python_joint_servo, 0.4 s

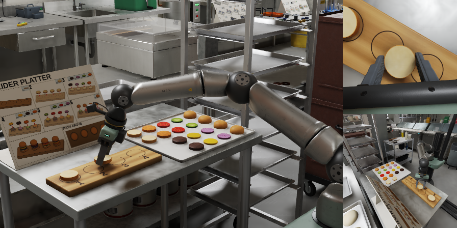R joints -2 61 57 59 127 -62 15, 703 339 55, 28 20 -94, 58 -82 0, 52. Torso joints 459. Camera -555 1243 725, 68 -66 -32, -69 -72 0
arm.servo_j([-0.037, 1.064, 0.990, 1.021, 2.223, -1.075, 0.254])
arm.gripper.move(0.052)
torso.move(0.459)

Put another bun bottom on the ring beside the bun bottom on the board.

arm.servo_j([-0.134, 1.136, 0.973, 0.887, 2.205, -1.100, 0.234])
